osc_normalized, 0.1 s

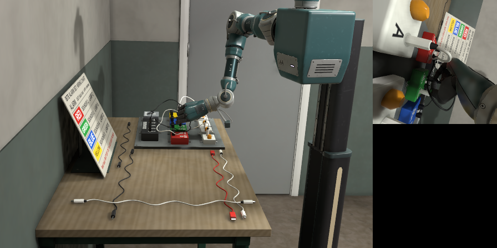R 325 -471 59, 54 -67 -50, 79 62 1, 1, tips 18 34 106, 18 57 108, 7 44 66, -10 41 59, -22 40 54. Base. Camera 774 1261 591, -26 -92 -29, -97 26 3

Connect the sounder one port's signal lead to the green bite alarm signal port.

[-0.001, 0.002, -0.007, 0.000, 0.000, 0.000, 1.00, 0.000, 0.000, 0.000, 0.000, 0.000, 0.000, 0.000, 0.000, 0.000, 0.000, 0.000, 0.000, 0.000, 0.000, 0.000, 0.000, 0.000, 0.000]
